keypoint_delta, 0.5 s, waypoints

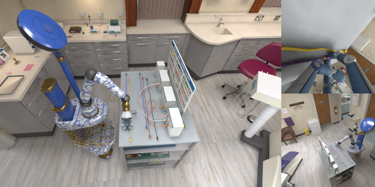R -95 1057 529, 6 70 -71, 7 -71 -70, 18, tips 0 28 102, 11 3 146, -11 3 146. Base. Camera 1968, 1 75 66, 100 -2 0

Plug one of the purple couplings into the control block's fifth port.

R501449509520490492522511514t500500499i483496492m517497493 B500500500
